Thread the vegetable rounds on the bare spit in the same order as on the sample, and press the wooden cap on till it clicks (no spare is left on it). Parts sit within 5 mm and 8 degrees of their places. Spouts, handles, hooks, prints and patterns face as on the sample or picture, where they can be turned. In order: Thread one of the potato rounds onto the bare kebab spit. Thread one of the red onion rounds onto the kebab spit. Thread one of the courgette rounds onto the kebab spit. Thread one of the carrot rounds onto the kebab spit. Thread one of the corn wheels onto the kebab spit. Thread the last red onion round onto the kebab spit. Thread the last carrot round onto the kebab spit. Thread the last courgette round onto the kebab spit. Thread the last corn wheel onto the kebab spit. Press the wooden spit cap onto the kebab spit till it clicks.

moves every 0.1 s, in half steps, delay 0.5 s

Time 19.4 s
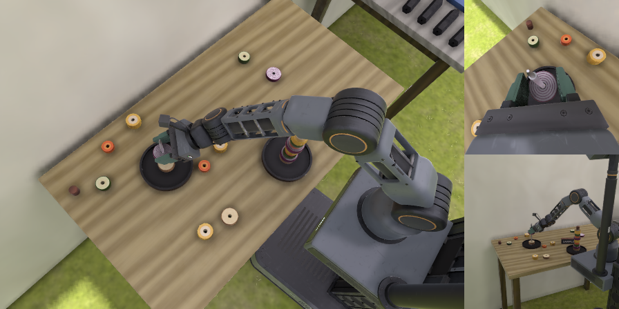C568 R462724333418555485482499598050e558640318

hold
hold
R501508498
R501500498499500497515
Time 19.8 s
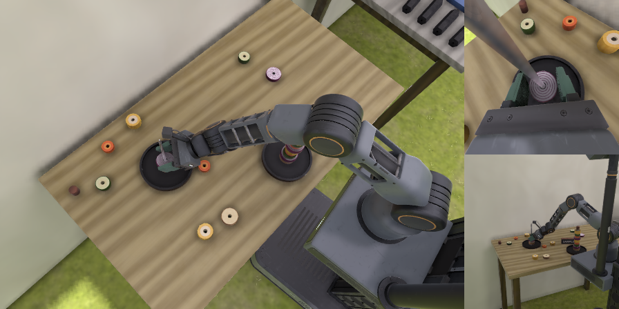C568 R462736333418555485482499598050e555646319

hold
hold
hold
hold
R502498501
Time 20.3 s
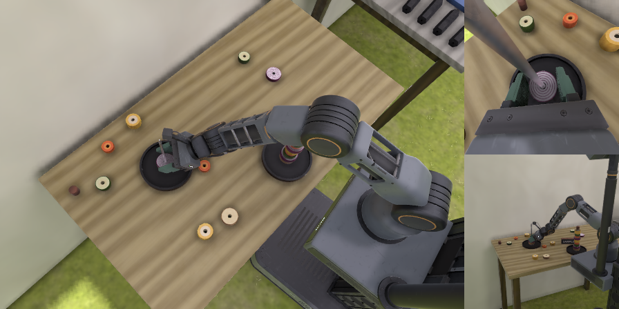C568 R461738333418555485482500598049e555647320

hold
hold
hold
R516488504
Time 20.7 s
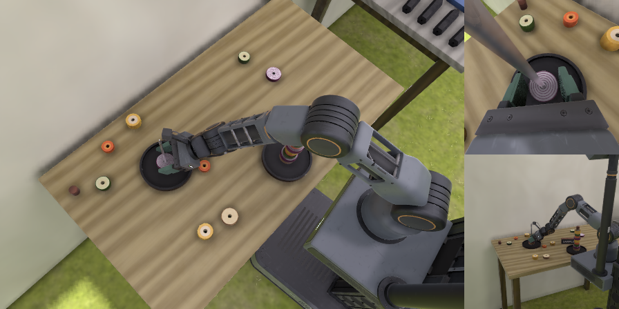C568 R461738333418556485482500598061e555647319

R536476508
R558462522500502500500
R573460539500504500495
R573468563500508500500
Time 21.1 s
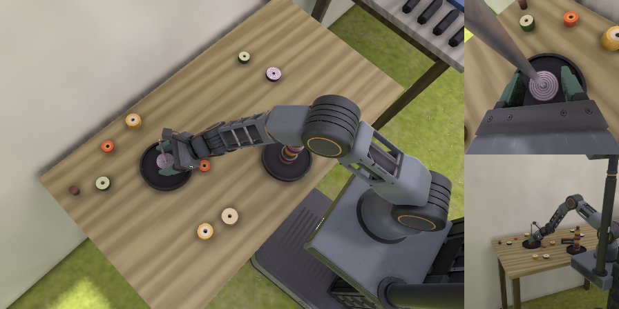C568 R462737333418556485482500598064e555647319

R567482584501512498500
R556494595499514497500
R552500599499516497500
R551502601501518498500
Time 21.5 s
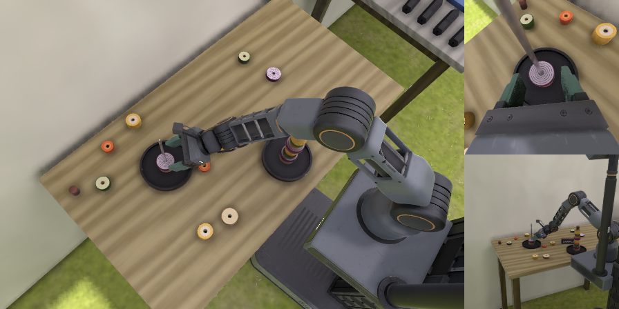C568 R473731337418556486483500599064e562638321

R549504601501518498500
R547506600500518500500
R548506602500518500500
R549506601500518500500
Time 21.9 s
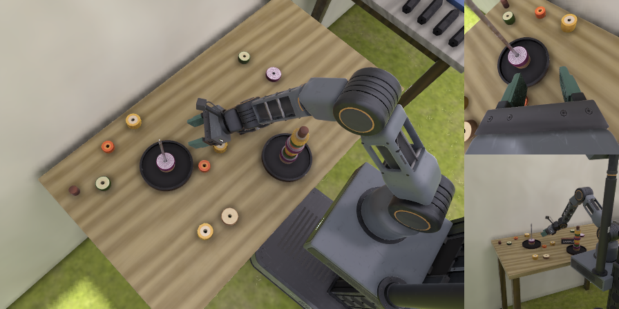C568 R486728356418557494493501600059e570634329

R549506601500518500500
R547506600500520500500
R549506601500520500500
R552506599500520500500
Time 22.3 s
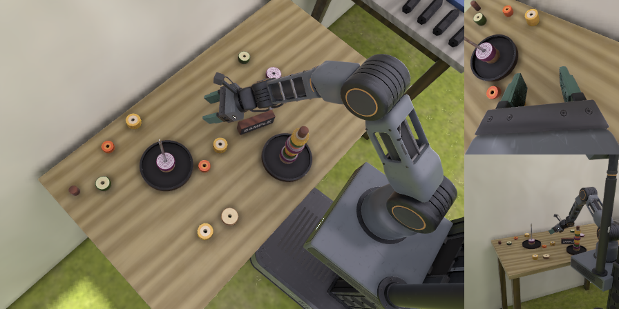C568 R496729378418557505506500600059e575636337

R551508601500520500500
R552508599502522501500
R553506598502522501500
R553506596502522501500
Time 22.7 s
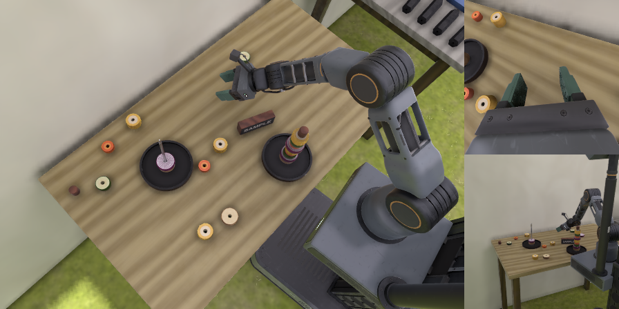C568 R507731399419557516520501598059e581640346

R548506589502520501500
R537504567502514501500
R524502542502510501500
R511502520
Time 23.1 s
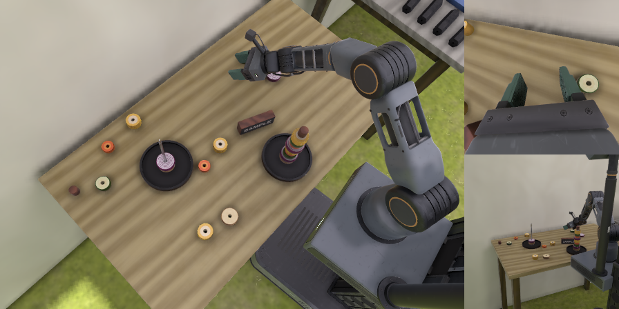C568 R518732420422557528534501594059e586645353

hold
hold
hold
hold
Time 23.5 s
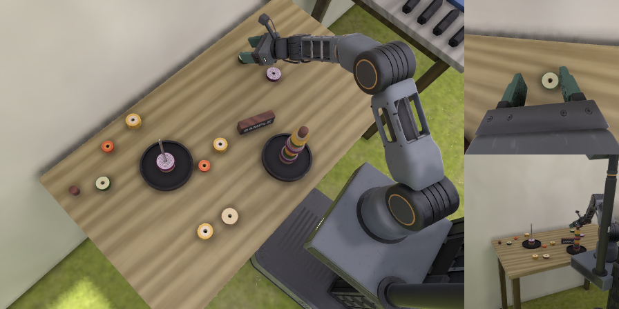C568 R526733435426556537544500590059e590650358

R494522504
R485544509
R483554510
R484546508
R489532506
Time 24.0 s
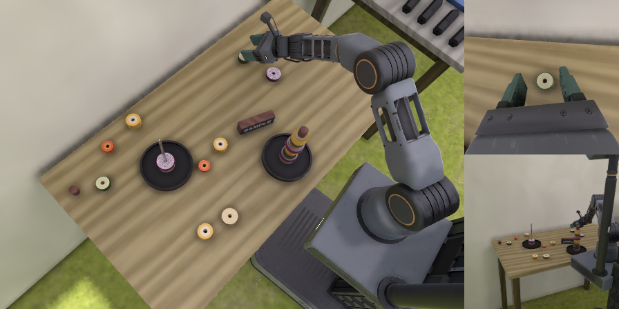C568 R527733436426556537545500589059e590651358

R492520503
R497508501
hold
hold
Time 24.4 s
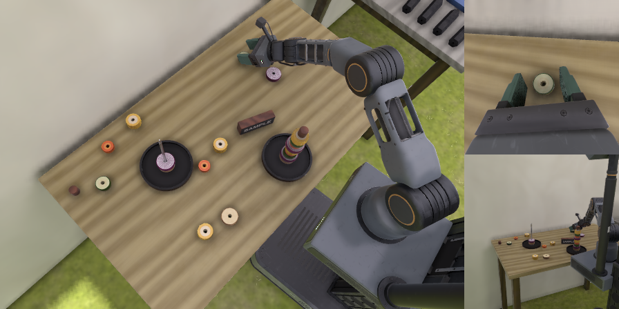C568 R523743438426556537545500589059e587660361

R502500501500500500475
hold
R500500500
hold
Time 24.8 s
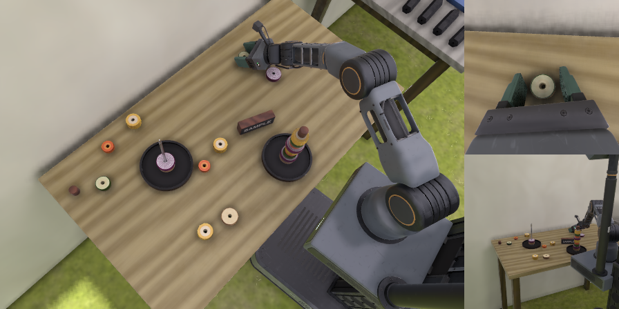C568 R523745438426556537545500589059e587662362

hold
hold
hold
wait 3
R500480500
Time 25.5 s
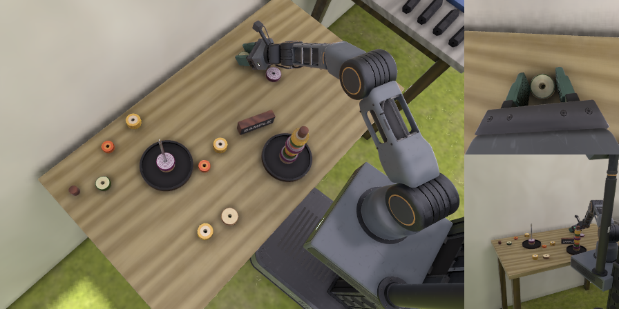C568 R522745438426556537545500589043e587662362

R497456497
R485432474498494499500
R471424449499488497500
R458428429499484497500
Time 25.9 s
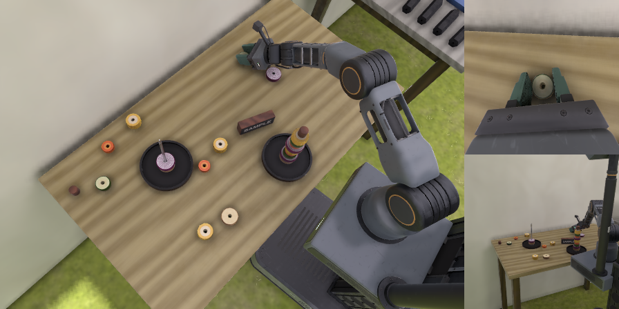C568 R522745438426556537545500589038e587662362

R451440415499482497500
R449450409498480499500
R448454405498480499500
R451458404498480499500
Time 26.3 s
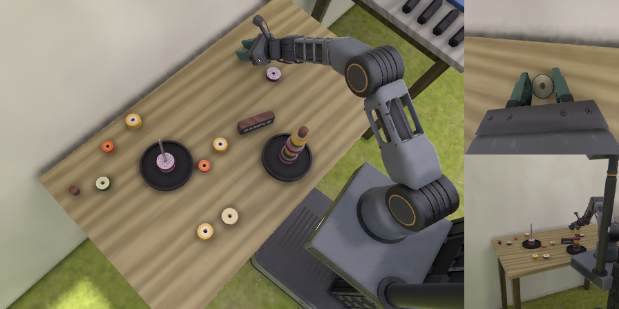C568 R520733433425556534541500591038e587652357

R449458403498480499500
R449460403498480499500
R452462402500480500500
R453462400500480500500
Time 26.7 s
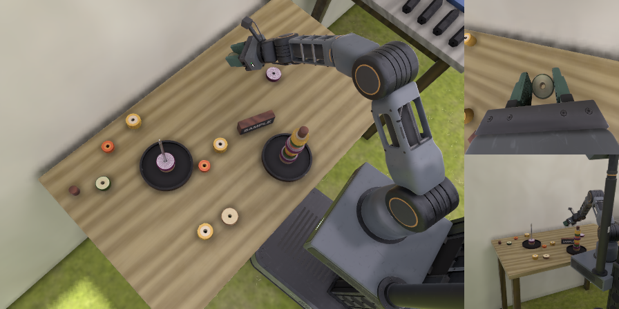C568 R510723417422557525531500595038e584642350

R453462400500480500500
R454464403500482500500
R454466401500482500500
R457464400500482500500
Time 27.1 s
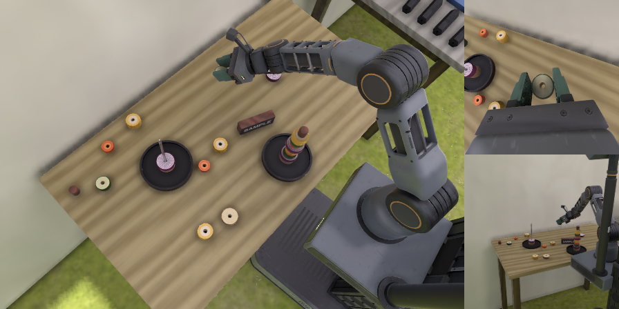C568 R499713394419558512515500599038e581631338

R457464400499484502500
R457464400499484502500
R458466398499484502500
R461468401499484502500
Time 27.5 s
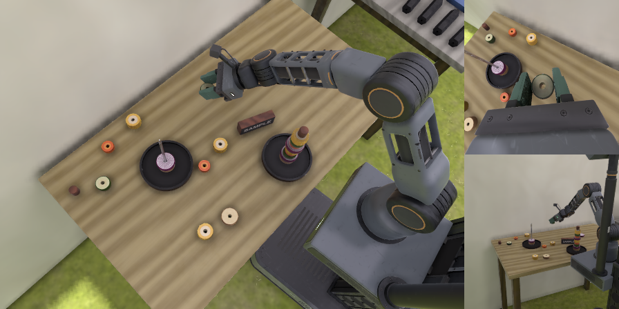C568 R489705372419558501502500600038e580625328

R464470409501486503500
R472476432501490503500
R483484456499494502500
R493492480
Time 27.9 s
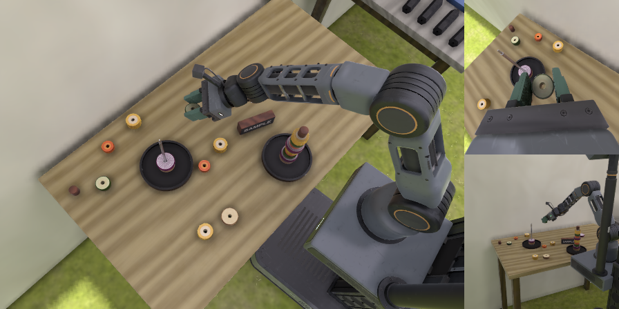C568 R479698351419557492490500600038e579621318

hold
hold
R499500502
hold
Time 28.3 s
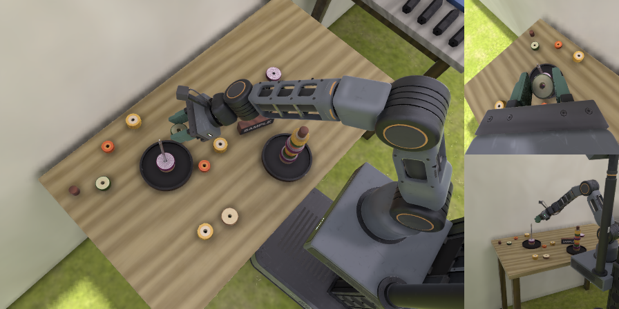C568 R474693336419556486483500598038e579620312

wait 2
R480500496
R459500494500498500500
R451504493
R456506492
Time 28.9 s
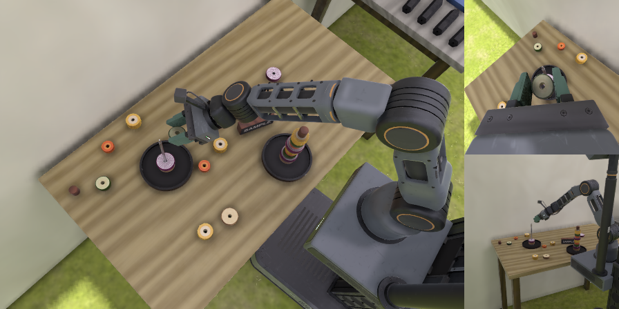C568 R473693335419556485482500598038e579620312

R467508495
R479512498
R492518499
R498524499
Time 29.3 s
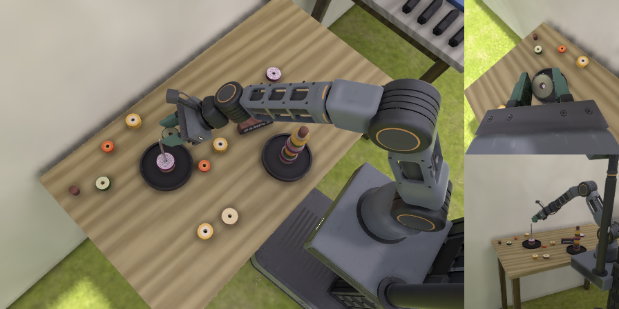C568 R466693334419556485481500598038e574623313

R500530500
R500536500
R499540502
R497536501
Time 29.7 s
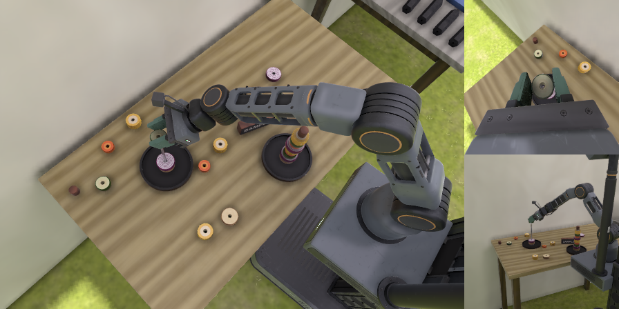C568 R461696333419556485481500598038e570626313

R497526501
hold
hold
hold
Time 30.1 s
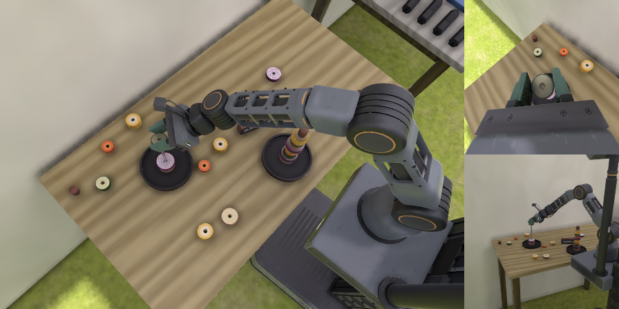C568 R462700333418556485481500598038e569627314

R499528502
R500550500
R500574500
R500588500
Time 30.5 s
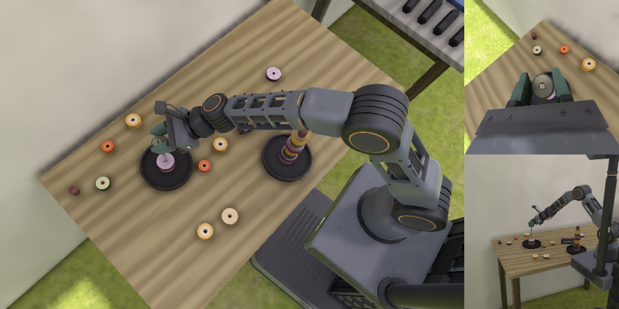C568 R462703333418556484481500598038e567629314

R500598500
R500598500
R502586501
R502570501
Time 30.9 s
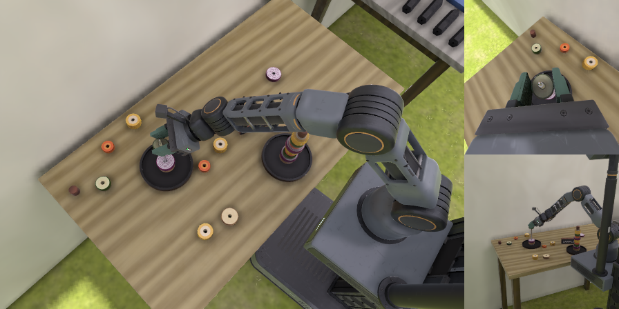C568 R462709333418556485481500598038e566631315

R500552500
R500536500
hold
R500514500
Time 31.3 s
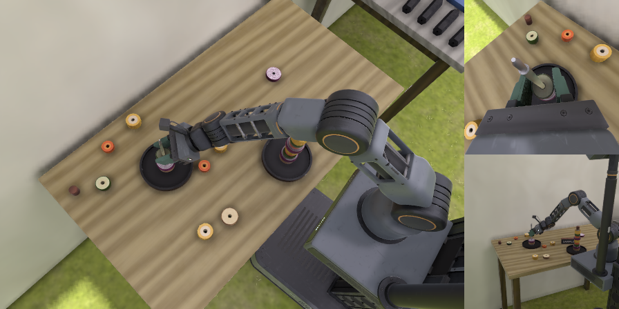C568 R461728333418555484481500598038e558641318

hold
hold
R500506500
R500500500501500498515
